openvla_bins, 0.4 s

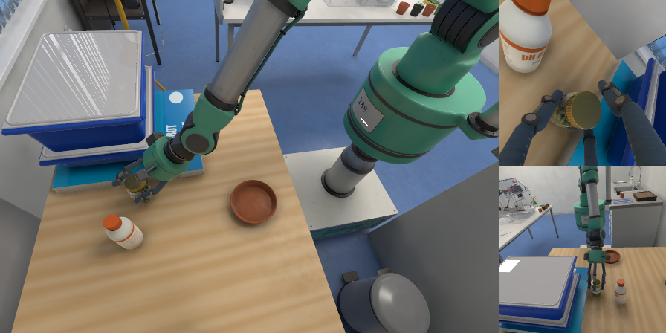R -337 56 657, -76 45 46, -62 -30 -73, 71. Camera 690, 10 -54 -84

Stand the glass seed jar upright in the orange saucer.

129 123 120 128 128 128 119
